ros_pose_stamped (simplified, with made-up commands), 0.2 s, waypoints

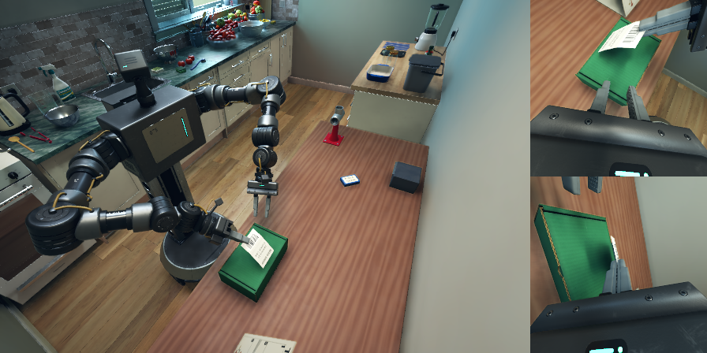R 657 -158 168, 73 41 -54, 57 6 82, 0. L 629 -31 156, 31 -60 -73, -90 -43 -3, 31. Base. Camera 990 -463 883, -44 57 -69, 81 58 -4
right_pose: {position: {x: 0.6572, y: -0.1579, z: 0.1684}, orientation: {x: 0.527, y: 0.701, z: 0.441, w: 0.193}}
right_gripper: {position: 0.0001}
left_pose: {position: {x: 0.6292, y: -0.0309, z: 0.1560}, orientation: {x: 0.785, y: -0.500, z: 0.315, w: 0.183}}
left_gripper: {position: 0.0310}
base: {forward: 0.0000, left: 0.0000, turn_left: 0.000}

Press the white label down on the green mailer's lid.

right_pose: {position: {x: 0.6554, y: -0.1589, z: 0.1612}, orientation: {x: 0.524, y: 0.703, z: 0.442, w: 0.190}}
right_gripper: {position: 0.0023}
left_pose: {position: {x: 0.6333, y: -0.0370, z: 0.1538}, orientation: {x: 0.786, y: -0.499, z: 0.315, w: 0.181}}
